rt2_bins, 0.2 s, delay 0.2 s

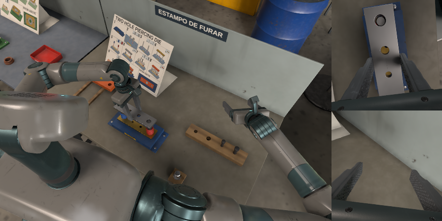R 646 -330 207, 74 35 -58, 42 -91 0, 100. L 482 96 150, -3 -13 -99, -97 23 0, 54. Base. Camera -22 -252 1051, 52 20 -83, 34 -94 -1

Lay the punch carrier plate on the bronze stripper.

0 128 128 128 128 128 128 56 128 128 116 128 128 128 176 128 128 128
